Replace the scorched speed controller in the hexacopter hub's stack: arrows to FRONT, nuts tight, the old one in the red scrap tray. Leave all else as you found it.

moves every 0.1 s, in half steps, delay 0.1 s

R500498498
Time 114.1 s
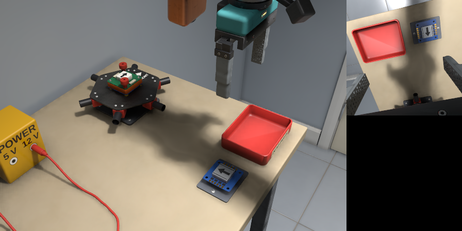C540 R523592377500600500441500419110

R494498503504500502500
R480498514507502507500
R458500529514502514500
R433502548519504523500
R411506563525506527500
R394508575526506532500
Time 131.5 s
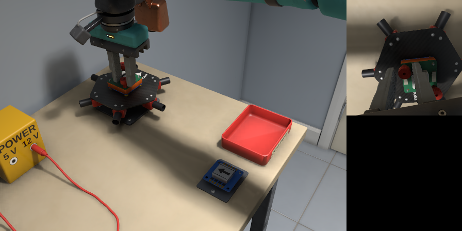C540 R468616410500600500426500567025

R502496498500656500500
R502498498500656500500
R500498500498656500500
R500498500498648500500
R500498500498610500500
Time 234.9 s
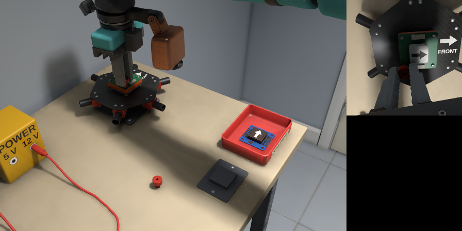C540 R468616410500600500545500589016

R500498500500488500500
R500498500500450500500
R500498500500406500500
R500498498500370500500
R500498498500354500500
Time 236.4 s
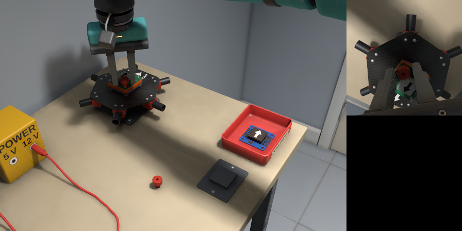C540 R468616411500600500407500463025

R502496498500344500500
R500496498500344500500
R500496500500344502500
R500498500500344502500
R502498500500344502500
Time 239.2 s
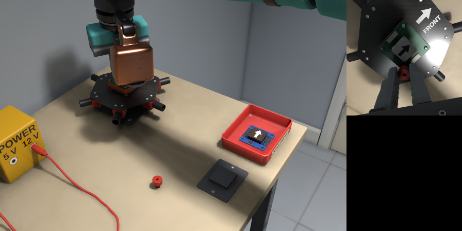C540 R468616411500600500598500517016

R500498498500656500500
R500498498500656500500
R500498498500656500500
R500498498500656500500
R500498498500658500500
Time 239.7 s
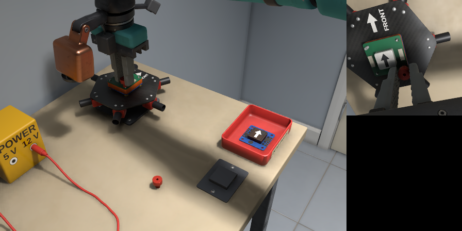C540 R468616411500600500566500425016

R500498500502658500500
R500498500502658500500
R500498500502656500500
R500498500500656500500
R500498500500656500500
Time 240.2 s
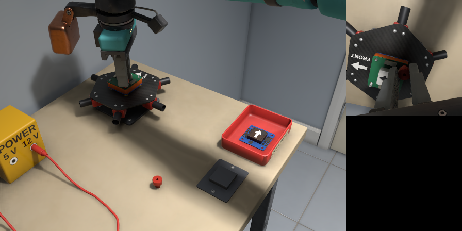C540 R468616410500600500469500405016

R500498500500658500500
R500498500502658500500
R500498500502658498500
R500498500502656498500
R500498502500656498500
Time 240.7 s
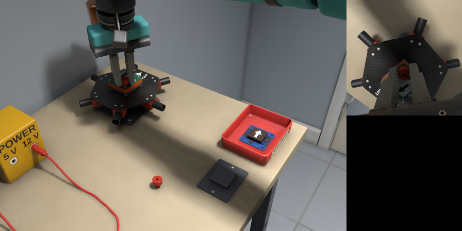C540 R468616410500600500402500479016

R500496502500656500500
R500496502500658500500
R502496502500658498500
R502496500500658498500
R502496500500656498500
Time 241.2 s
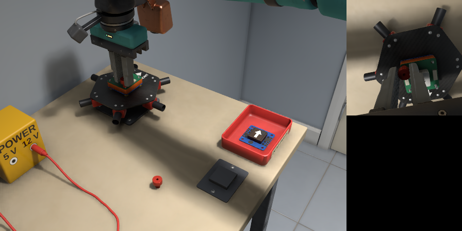C540 R468616410500600500432500574016

R502496500500656498500
R502496500500656498500
R502496500500650500500
R502496500500612500500
hold
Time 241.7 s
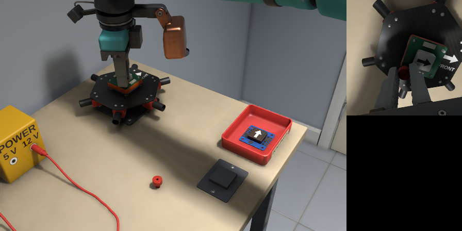C540 R468616411500600500527500596016

hold
hold
hold
hold
R502496498500498500510
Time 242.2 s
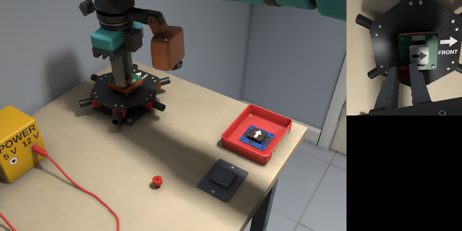C540 R468616411500600500545500589016

R502496498500488500508
R502498498500450500500
R500498498500406500500
R500498498500372500500
R500498498500354500500
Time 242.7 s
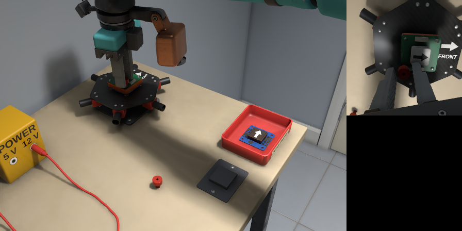C540 R468616411500600500519500598024

R502498498500346500500
R502498498502344500500
R502496498502344500500
R500496498502344500500
R500496498500344500500
